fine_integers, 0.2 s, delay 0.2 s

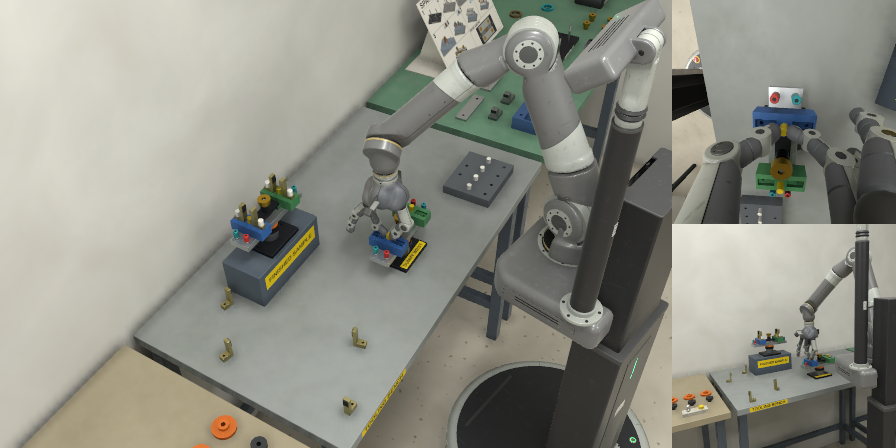R 461 180 138, -3 -1 -100, 98 20 -3, 6, tips 0 -16 175, 30 94 176, 0 13 177, -30 103 174. Base. Camera -455 1213 1494, 53 -49 -69, -72 -69 -6
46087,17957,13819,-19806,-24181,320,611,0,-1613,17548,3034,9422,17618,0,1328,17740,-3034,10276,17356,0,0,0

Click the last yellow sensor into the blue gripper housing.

46043,17893,13238,-19815,-24195,304,0,0,537,16498,3034,9402,17626,0,-1773,16140,-3034,10846,17024,2,-2,-1
